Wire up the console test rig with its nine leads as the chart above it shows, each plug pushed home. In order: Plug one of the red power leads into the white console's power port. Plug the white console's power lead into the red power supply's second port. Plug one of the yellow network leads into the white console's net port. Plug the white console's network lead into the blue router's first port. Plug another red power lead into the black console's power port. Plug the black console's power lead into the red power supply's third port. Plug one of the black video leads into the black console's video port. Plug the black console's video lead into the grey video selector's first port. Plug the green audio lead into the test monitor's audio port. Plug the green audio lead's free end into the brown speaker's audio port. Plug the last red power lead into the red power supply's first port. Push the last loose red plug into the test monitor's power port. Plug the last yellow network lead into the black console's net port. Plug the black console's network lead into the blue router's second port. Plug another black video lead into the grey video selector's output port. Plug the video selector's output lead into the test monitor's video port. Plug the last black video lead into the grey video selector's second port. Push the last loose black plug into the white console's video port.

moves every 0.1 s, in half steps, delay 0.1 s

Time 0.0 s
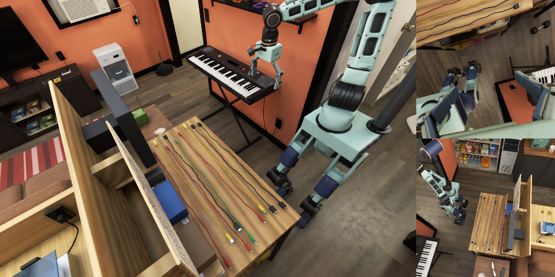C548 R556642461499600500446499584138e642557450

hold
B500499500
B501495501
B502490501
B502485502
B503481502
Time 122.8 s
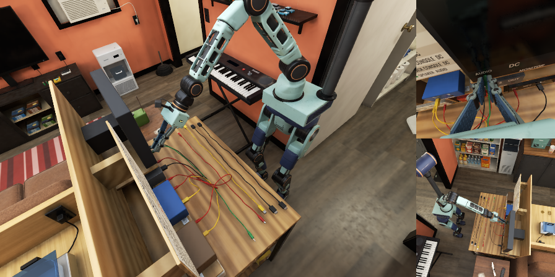C548 R433652382438565456442500582010e535554451

hold
R502498501
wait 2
R502498501500500502511
hold
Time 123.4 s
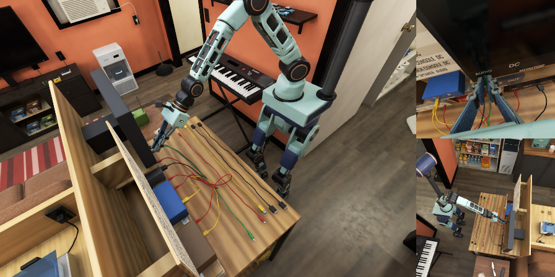C548 R433652382438565456442500582010e535554451

R502498501500500500500
hold
R507492504
R522474513
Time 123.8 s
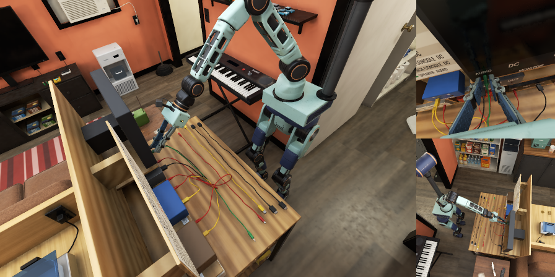C548 R433652382437565456442499582022e535554451

R545464516500496500500
R566466510500488500500
R583482496500478500500
R592506479500468500500
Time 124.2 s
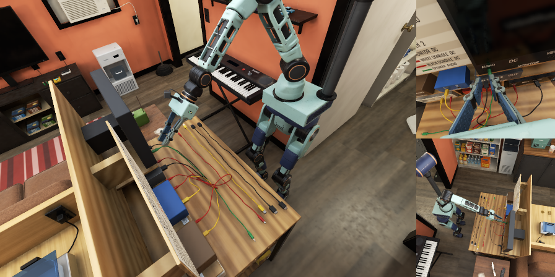C548 R445645385440564453438499578022e543548458

R594524462500464498500
R591528453498462499500
R587530445498462500500
R580534441498462500500
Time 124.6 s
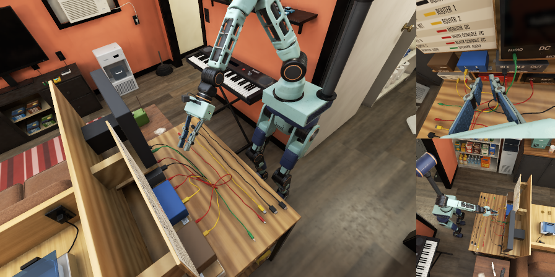C548 R465650377454564439420499559022e542549472

R576538432500460498500
R571540427500460498500
R564538426500462498500
R563540423500464498500
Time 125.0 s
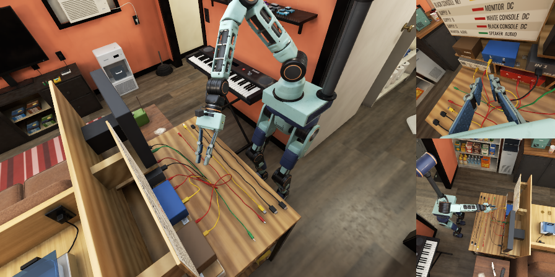C548 R482658363474565428406499534022e531558476

R561540423500464500500
R561542423500464500500
R561542423500464500500
R560542425500464500500
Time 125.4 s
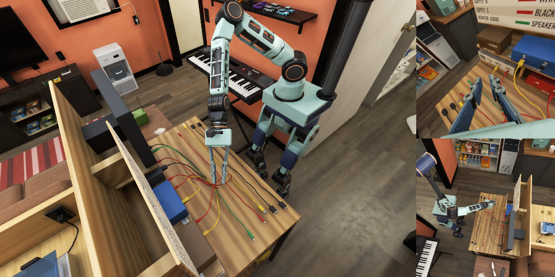C548 R495667346494565424400499507022e517571471

R558544428498464499500
R556548428498464499500
R551558432500464500500
R545570439500466500500
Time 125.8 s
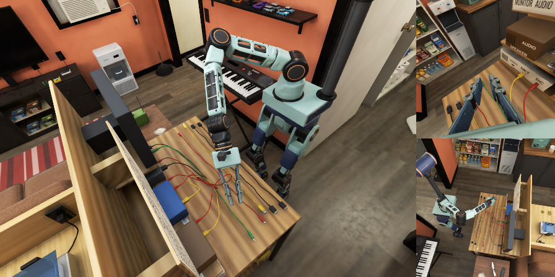C548 R508678330516565425402500479022e504592463

R537580450498468500500
R525590461498472500500
R518588471500476500500
R514576480500480500500
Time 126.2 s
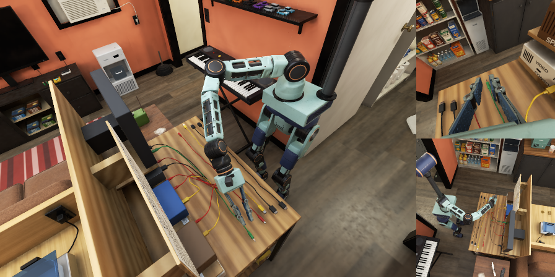C548 R516697319533565431410500456022e498619451

R509558485498486500500
R504542491500490502500e506548482
R503526495e504528491
R501510498500500500500e501508496
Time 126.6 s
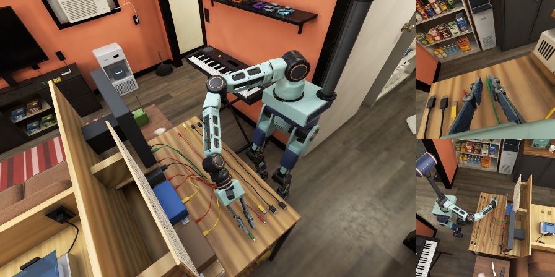C548 R518708316540565436415500447022e499635445

hold
hold
hold
R499512496
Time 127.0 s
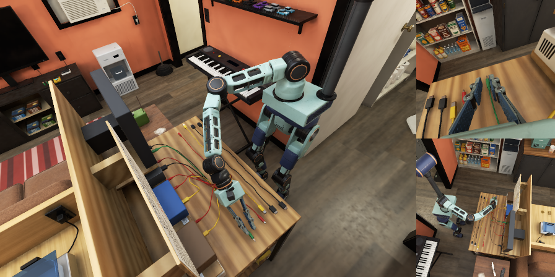C548 R518709316540565435415500447022e499636444

R500524492
R502530491
R501528496
R500522500
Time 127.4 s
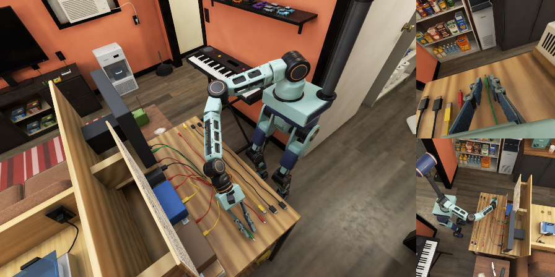C548 R518714315540565435415500447022e500639443

R500516500
hold
hold
R500500500500500502479
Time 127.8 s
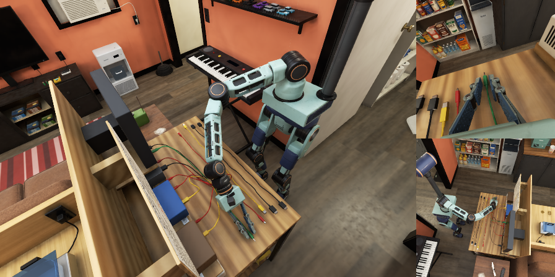C548 R518717315540565435415500447022e501641442

hold
hold
hold
hold
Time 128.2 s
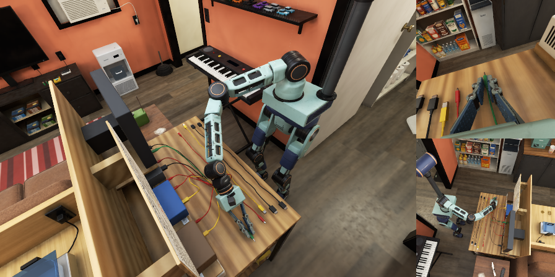C548 R518717315540565435415499447011e500641442

hold
hold
hold
R497476505500504500500
R494452510500510500500
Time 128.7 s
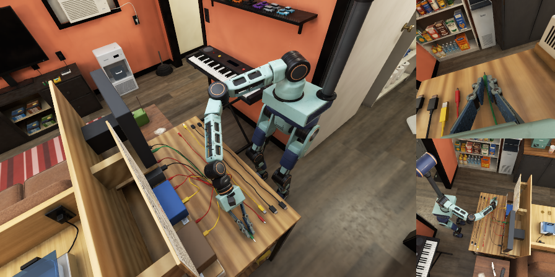C548 R518717315540565435415499447011e500641442

R493442512500520500500
R494442510500528500500
R493448506500532500500
R495460503501532498500
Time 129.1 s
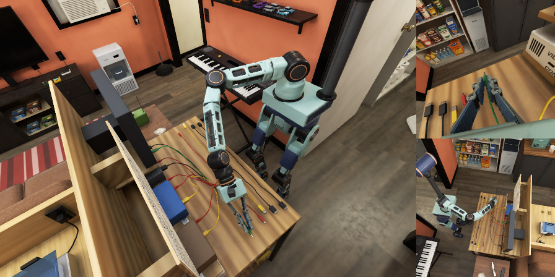C548 R516705317529565430408499460011e499625446

R495468503501534498500
R493470504502534500500
R493468504502534501500
R489468505502534501500
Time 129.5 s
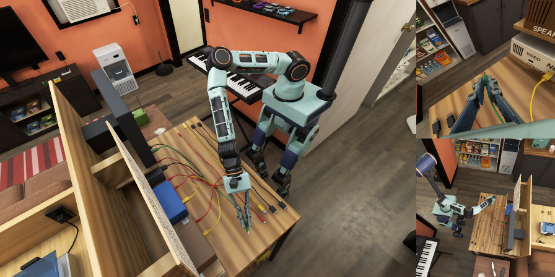C548 R515697318512565425401500485011e505598439

R487470505500536502500
R487470505500536500500
R487470505502536501500
R487472507502534501500
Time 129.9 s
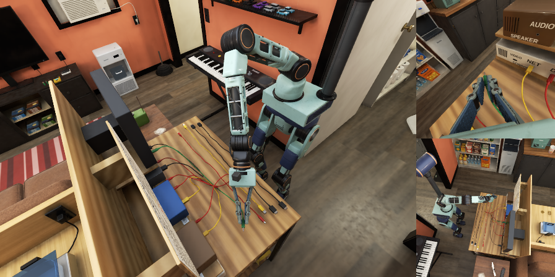C548 R513690319491564424401500512011e523575426

R487472507500534502500
R485472508502536501500
R487474507502536501500
R488474509502536500500
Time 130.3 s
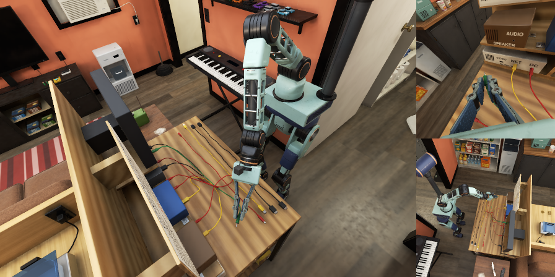C548 R509683320472565429407500537011e540564417

R486474510502534500500
R485476508502534501500
R483478504502534501500
R477480498500536502500
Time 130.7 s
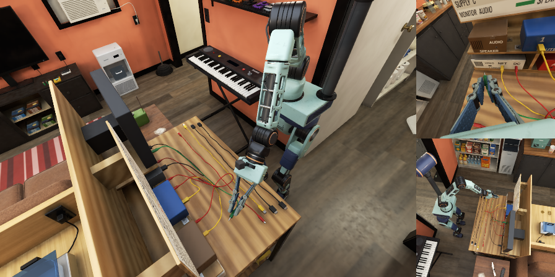C548 R506677323454565439420500560011e557559411

R464490488500534500500
R453500475502530500500e546532445
R448508465502520501500e526540446
R452514464500510502500e509542454
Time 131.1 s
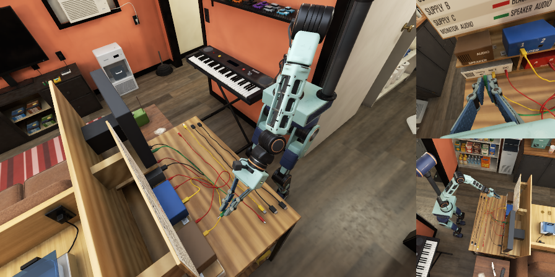C548 R498673320440565453438500578011e570562402

R462514472500504500500e498536467
R474510480500502500500
R489504488
hold
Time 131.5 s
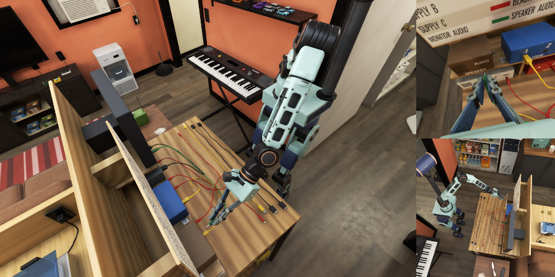C548 R489676314437565457443499582011e572569394

hold
R500502500
R500502500500502500500
hold
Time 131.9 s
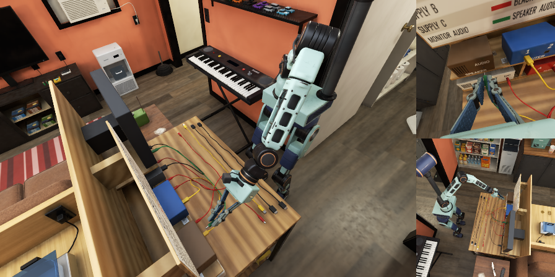C548 R489676313437564456442499582011e572570394

R498500499
R491498496
R485498491500500498500
R485498487
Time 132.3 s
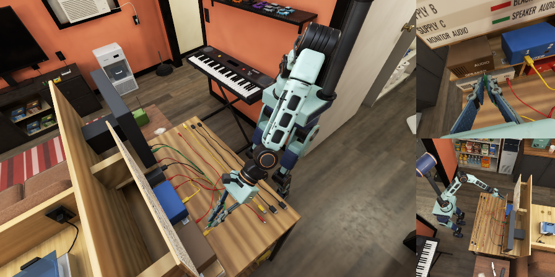C548 R488676313437564457443499582011e572570393

R485498491
R490498492
R492500494
R492500494
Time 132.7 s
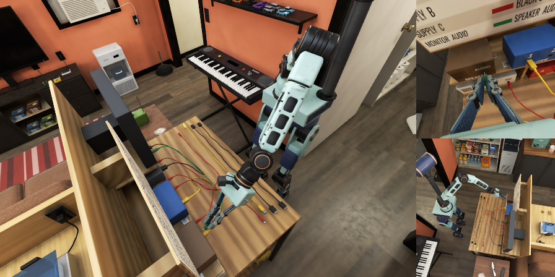C548 R485675311437565457443500582011e571572392

R492500494
hold
hold
R490500492
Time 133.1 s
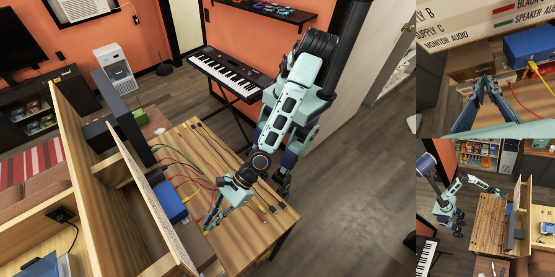C548 R484675310437565457443500582011e571573391

R483500488
R480498486
R478496485
R478496485
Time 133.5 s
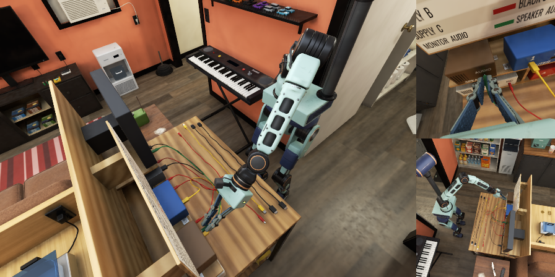C548 R483676310438566457443500582011e569573391

hold
R490498494
R495498497
R500498500
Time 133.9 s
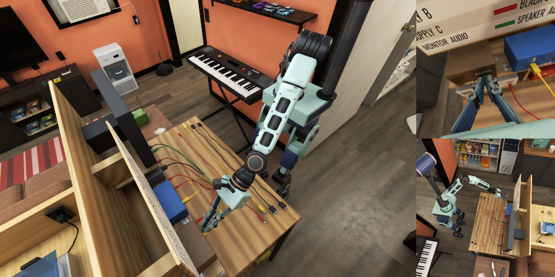C548 R482676309438566457443500582011e567574391

R502498501e517502494
R502498501e511502495
Re504500499
hold
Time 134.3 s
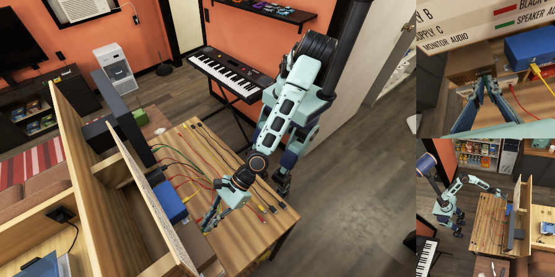C548 R482676309437565457443500582011e570574390

hold
R502498501500500500510
hold
hold
hold
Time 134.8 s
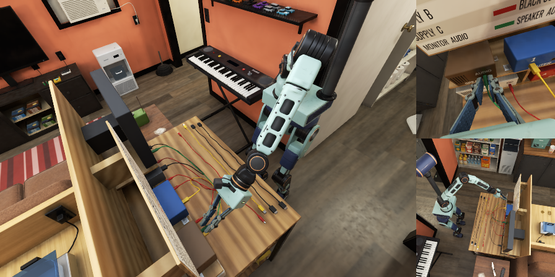C548 R482675309437565457443500582021e570574391

R507492504
R522474513
R535464524500496500500
R544468535502490500500
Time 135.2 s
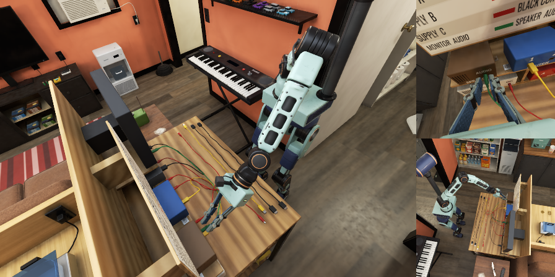C548 R484673310437565457443500582021e572571392

R548480537502484500500
R544496536500476500500e438448573
R541510531500468500500e416462576
R542512529500464498500e417476574
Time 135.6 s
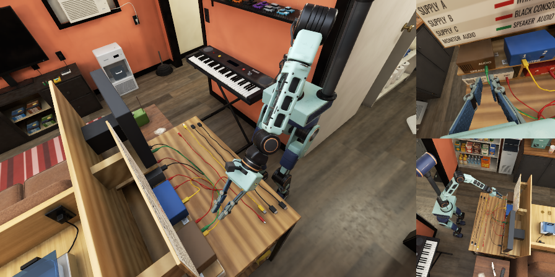C548 R494668318443565450433499575021e568560404

R548514529500464498500e425484570
R548512529500464498500
R546512528500462498500
R547510523500462498500
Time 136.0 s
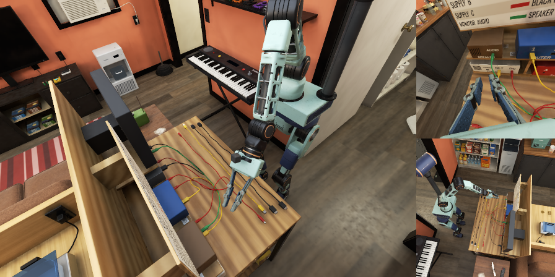C548 R504671325458565436416499554021e552555419

R548506519500462498500
R548502511500462498500
R547498505500462498500
R541508500498462499500
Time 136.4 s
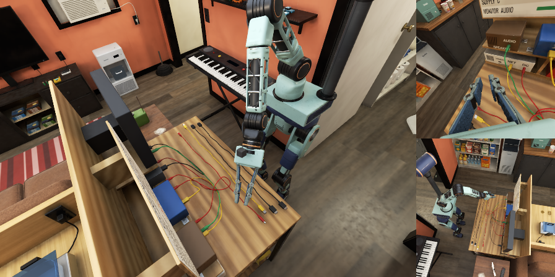C548 R515672330478565427404499529021e540556431

R533524498498462500500
R524538498500462500500
R520546499500462498500
R517554502500462498500
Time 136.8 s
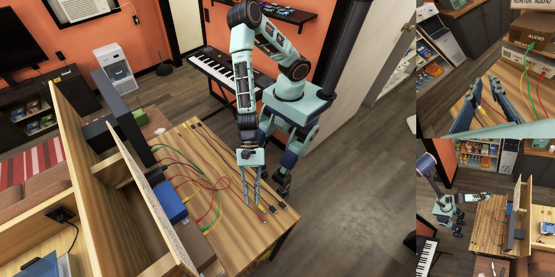C548 R523677330498565424400499501021e525565440

R515558502498462499500
R515560502498462499500
R514562505498464499500
R514562505498464500500
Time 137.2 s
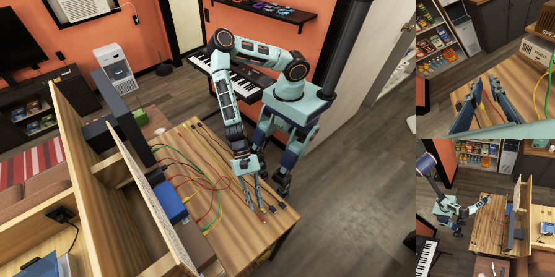C548 R526690330520565427404499473021e504593453

R515564502500464500500
R513558503500468498500
R511548503500474500500
R509534504500480500500
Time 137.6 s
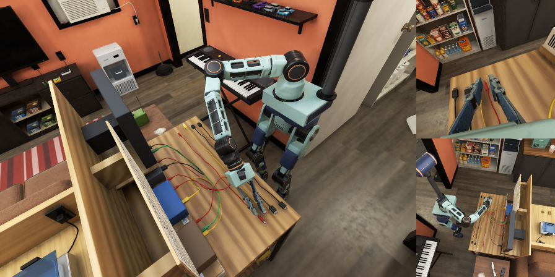C548 R529703331539565435414500448021e497626459

R509524502500486500500
R504514501
R502504500500498500500
hold
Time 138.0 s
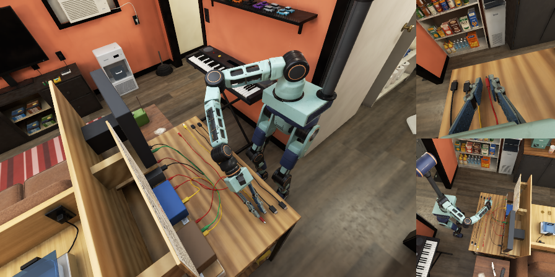C548 R530709332546565439421499439021e498635457

hold
hold
hold
R501512496
R502524491
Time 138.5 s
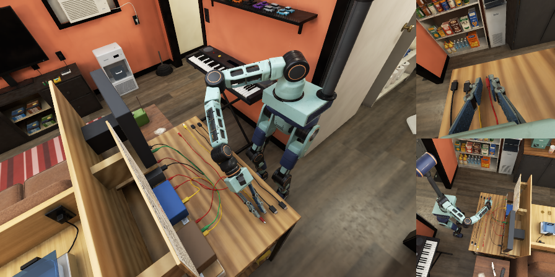C548 R531709332546565439421499439021e498635457

R502530491
R501530496
R502522500
R500514500
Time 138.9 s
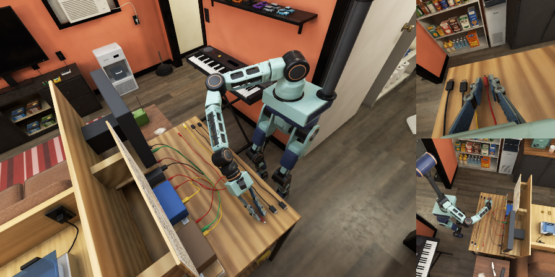C548 R531715330546565440421500439021e498639455

R500508500
hold
hold
R500498500500502500479
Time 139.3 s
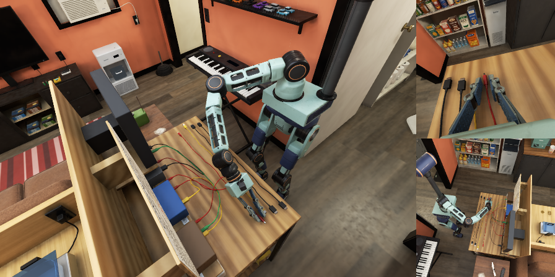C548 R531717330546565439421499439021e498640455

hold
R500500500
hold
hold
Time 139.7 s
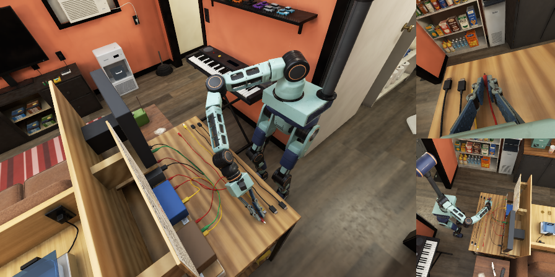C548 R531717330546565439420499440011e498639455

hold
hold
hold
R497476505500504500500
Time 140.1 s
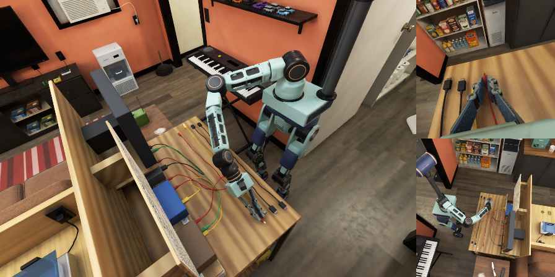C548 R531717330546565439420499440011e498640455

R494448510500508500500e494456518
R491422513500518502500e492418527
R490406511500526500500
R492398510500530500500
